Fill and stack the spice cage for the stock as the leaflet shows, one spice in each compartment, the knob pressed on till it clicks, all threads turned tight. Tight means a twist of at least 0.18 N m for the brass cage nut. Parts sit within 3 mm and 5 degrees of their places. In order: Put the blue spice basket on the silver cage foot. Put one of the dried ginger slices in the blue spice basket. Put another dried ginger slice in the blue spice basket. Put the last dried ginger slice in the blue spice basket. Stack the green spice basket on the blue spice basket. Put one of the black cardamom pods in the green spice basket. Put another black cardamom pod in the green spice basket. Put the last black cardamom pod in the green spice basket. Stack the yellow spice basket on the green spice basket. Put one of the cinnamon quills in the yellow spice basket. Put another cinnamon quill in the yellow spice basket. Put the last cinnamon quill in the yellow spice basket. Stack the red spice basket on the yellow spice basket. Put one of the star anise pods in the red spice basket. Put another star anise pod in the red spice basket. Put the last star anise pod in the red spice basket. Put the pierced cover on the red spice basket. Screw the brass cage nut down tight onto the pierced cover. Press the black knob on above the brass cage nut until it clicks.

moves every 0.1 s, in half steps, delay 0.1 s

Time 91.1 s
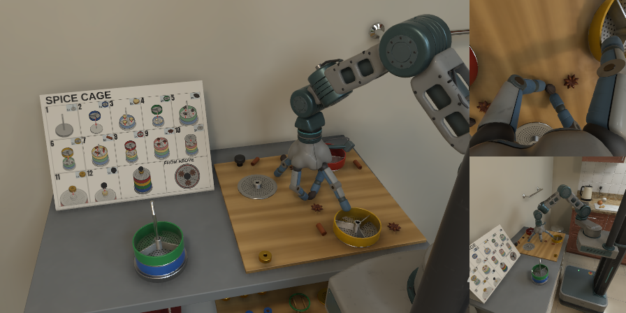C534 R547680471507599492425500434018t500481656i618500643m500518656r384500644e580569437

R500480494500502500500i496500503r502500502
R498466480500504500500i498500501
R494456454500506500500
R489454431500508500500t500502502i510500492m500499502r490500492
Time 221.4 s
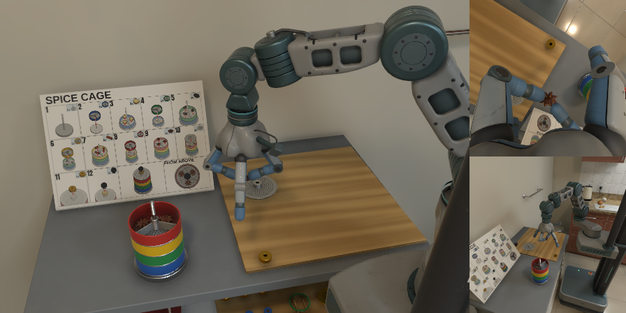C534 R498642431500600500400500507020t500481627i602500653m500520627r396500652e566560414

R410474453500504500500
R411476451
R409484451
R409492451499502502500
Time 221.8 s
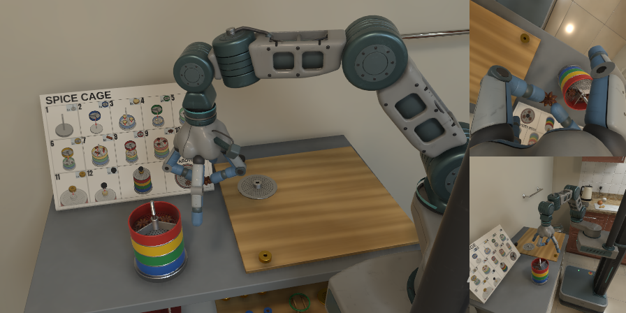C534 R478637420501600500400501509020t500481627i602500653m500520627r397500653e549564412

R410504453e421536484
R418518456502502501500e421540478
R436536466502502501500
R455552477499502502500
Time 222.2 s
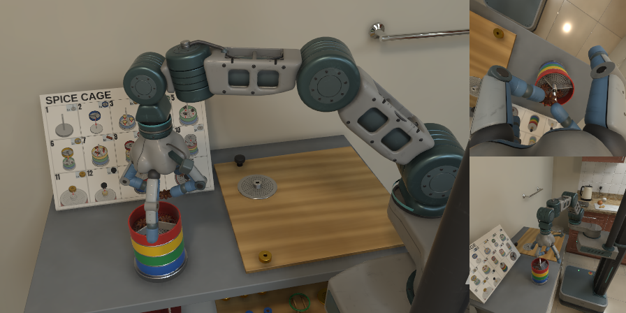C534 R461640411501600500401501511020t500481627i602500653m500520627r397500653e533571408

R479568489499502502500
R491572497
R499560497
R502542501
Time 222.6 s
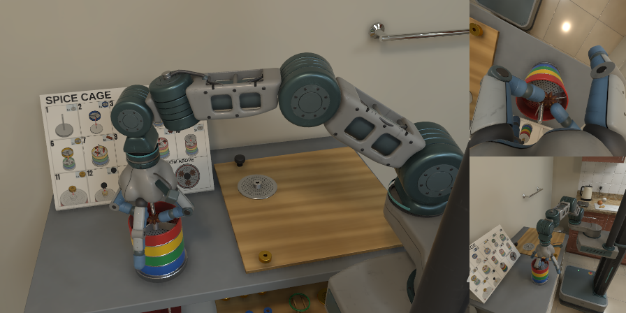C534 R458654409501600500401501512020t500481627i602500653m500520627r397500653e528577407

R502522501
R502508501
hold
hold
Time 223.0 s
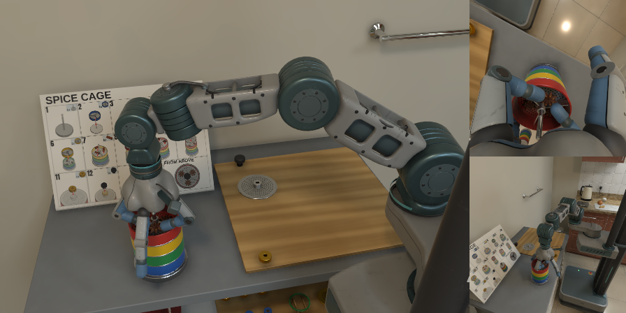C534 R458657409500600500401500512020t500481627i602500653m500520627r397500653e528578407

Rm500498499
Rt500501500m500499500
Rt500499500m500501500
Rt500496500m500503500
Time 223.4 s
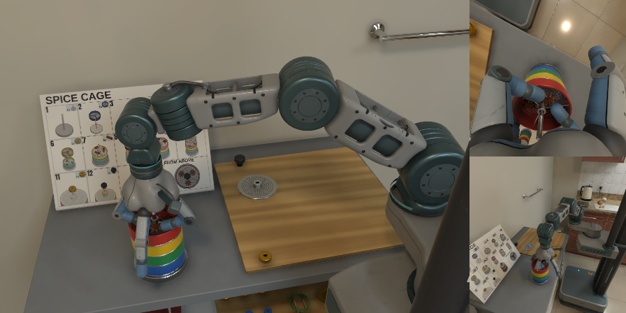C534 R458657409500600500401500512020t500481627i602500653m500520627r397500653e529578407

Rt500494500m500505500
Rt500495500i510500494r490500494
Ri513500492m500503500r486500491
Ri517500489r486500490
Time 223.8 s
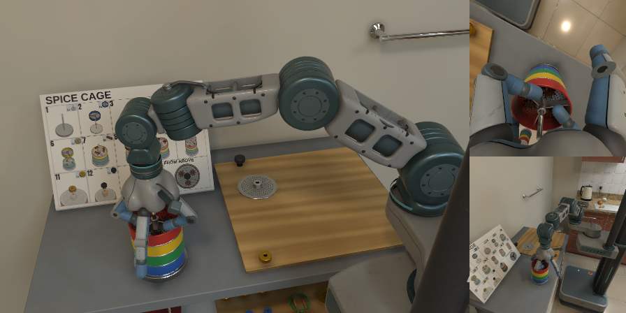C534 R458657409500600500401500512030t500475627i607500651m500525627r392500651e529578407

Ri512500491r489500491
hold
Rr496500497
hold
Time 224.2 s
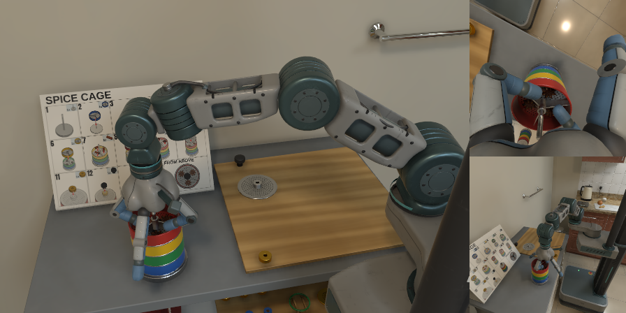C534 R458657409500600500401500512032t500475627i620500641m500526627r379500641e529578407

Ri501500500
R500494500
R500472500
R500448500500502500500i501500499r499500499
R507440504500514500500
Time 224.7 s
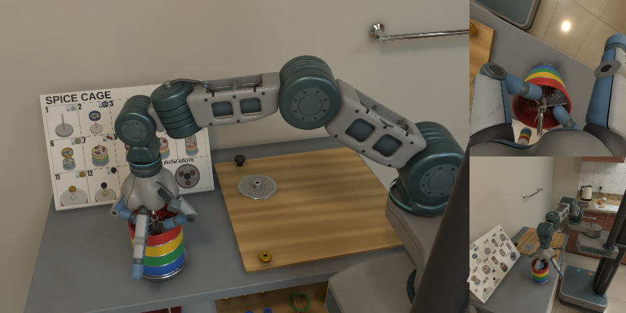C534 R458655409500600500401500512032t500475627i622500640m500526627r378500640e529577407

R517440512500528500500i502500498r498500499
R537442523500546500500e539474511
R554442533500560500500r499500499e556468515
R567444539500566500500e562466516
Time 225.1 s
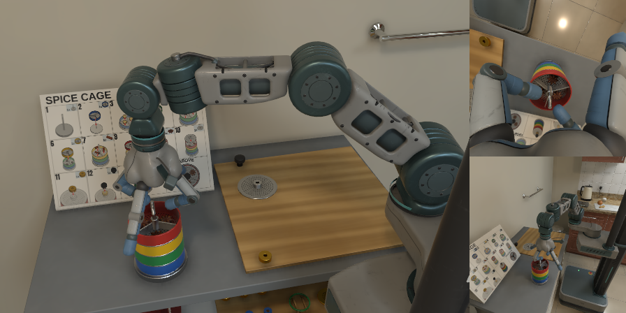C534 R462642412500600500405500532032t500475627i623500639m500526627r376500638e534571408

R570450542501566498500
R568460542504564493500
R565468540509562486500
R557478538514560477500
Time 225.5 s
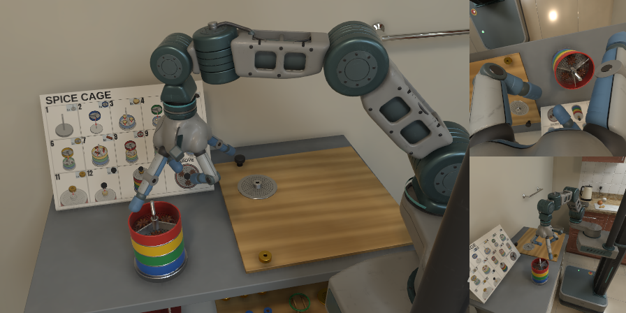C534 R478630422502600502436500577032t500475627i624500638m500526627r376500638e548562410

R551492532516556472500
R536516518514546471500
R523538508511534472500
R512564502510518476500
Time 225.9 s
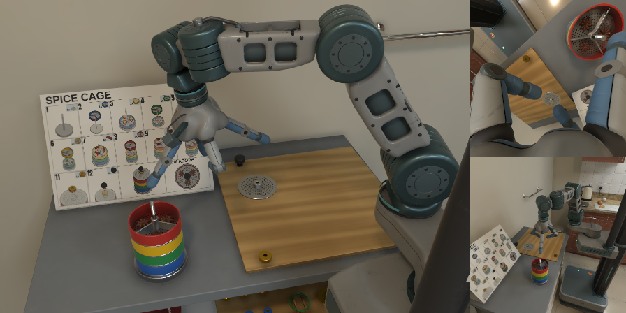C534 R487629428519598506467501594032t500475627i624500638m500526627r376500638e540557407

R503582499509504480500
R501574498504498487500
R499552497
R500528500
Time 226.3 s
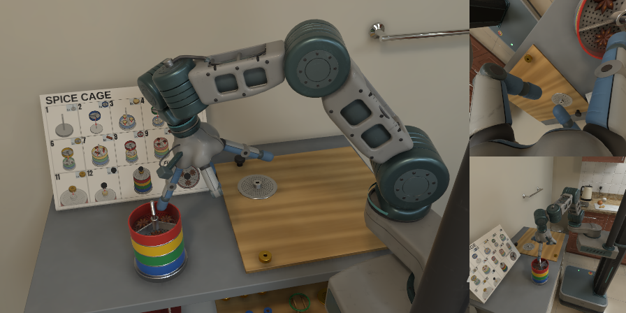C534 R489643429533594509475500597032t500475627i624500638m500526627r376500638e530563405

hold
R500500500499500502500
hold
hold
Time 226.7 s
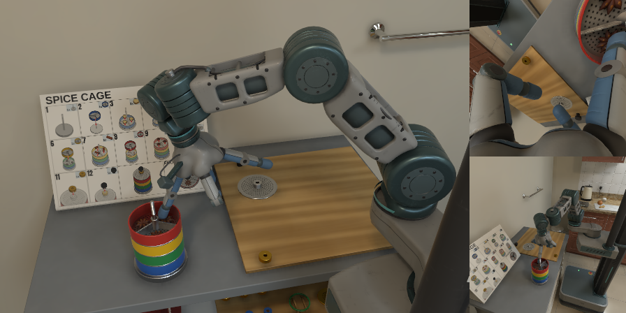C534 R489647428533594509474500597032t500475627i624500638m500526627r376500638e530565406

R500506500
R502510501
R505508504
R508500509i501500499
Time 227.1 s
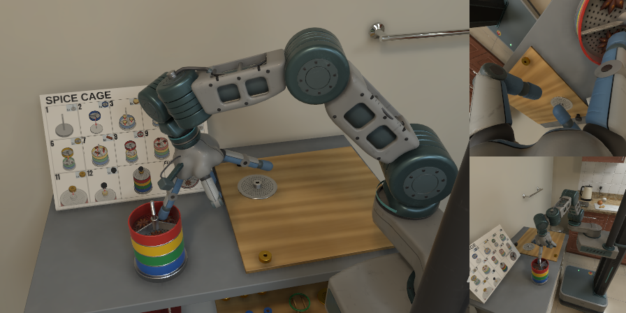C534 R489648429533594509474500597032t500475627i624500638m500526627r376500638e531566407

R506488506i501500499
R501478503i499500500
R501472498
R501472498
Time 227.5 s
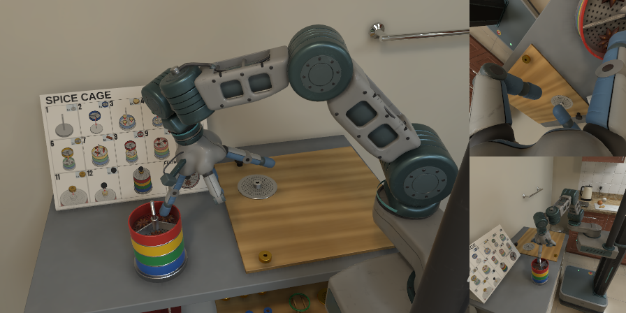C534 R490645430533594509474500597032t500475627i624500638m500526627r376500638e531563407

R502484501
R500496500i499500501
R500500500i499500502
hold
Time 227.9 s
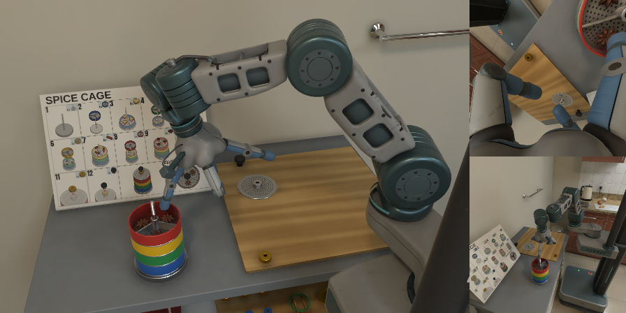C534 R490642430533594509474500597032t500475627i623500638m500526627r376500638e531562406

R502496501i501500499
R504482508500496500500
R507468517500494500500
R516470535499490504500
